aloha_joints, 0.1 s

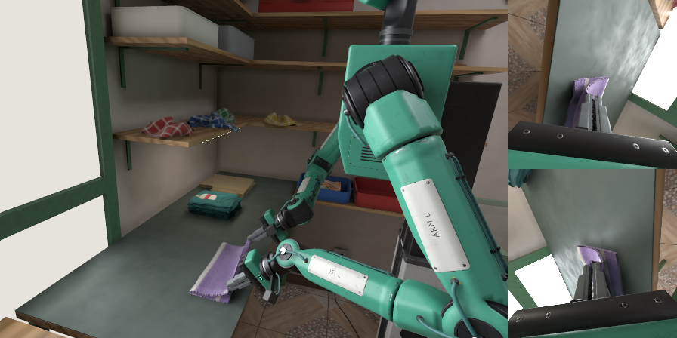R joints 28 27 -95 109 -26 -76 7, 407 -15 859, 76 17 -62, -63 -1 -78, 4. L joints -34 22 -19 121 -29 -41 -33, 364 238 858, 77 4 -64, 62 17 76, 3. Torso joints 826. Base. Camera 96 839 1387, 33 -90 -28, -93 -36 5
[-0.588, 0.387, -0.335, 2.107, -0.514, -0.716, -0.576, 0.02, 0.496, 0.467, -1.658, 1.908, -0.453, -1.318, 0.118, 0.03, 0.826, 0.000, 0.000, 0.000]

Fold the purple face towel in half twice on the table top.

[-0.598, 0.343, -0.312, 2.061, -0.591, -0.650, -0.539, 0.03, 0.482, 0.460, -1.664, 1.867, -0.509, -1.306, 0.149, 0.04, 0.826, 0.000, 0.000, 0.000]
